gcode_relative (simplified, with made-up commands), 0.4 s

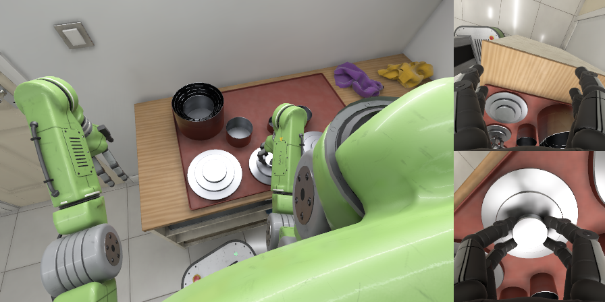R 328 -375 53, 0 0 -100, 78 63 0, 38, tips 19 -26 146, 18 28 147, -18 29 146, -18 -27 146. L 515 121 219, 0 0 -100, 100 0 0, 126, tips 18 74 147, 18 -74 147, -18 -74 147, -18 74 147. Base. Head -30 60. Camera 91 -34 778, 43 -25 -87, -50 -87 0

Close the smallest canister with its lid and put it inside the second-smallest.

T1 G91 G1 X-25.0 Y-59.6 Z20.3 A-1.4 B-1.2 C0.1 S22.9
